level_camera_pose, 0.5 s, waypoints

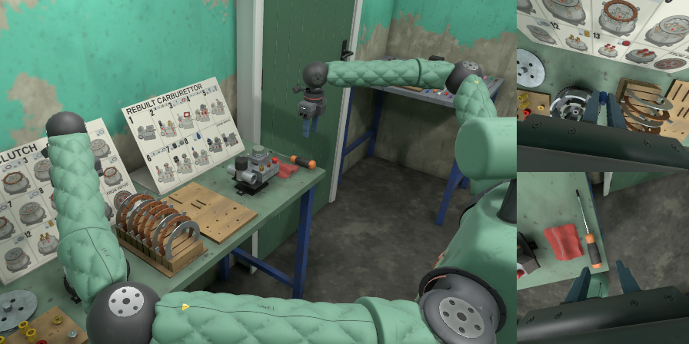R 198 654 1369, 0 100 0, 63 0 78, 46. L -427 634 871, 0 100 0, 64 0 77, 14. Base. Camera 1626, 1 52 86, 100 -2 0
R550664592500600500563500578046 L393658468500600500564500577014 B500500500

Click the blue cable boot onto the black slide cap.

L432651499500600500564500577000
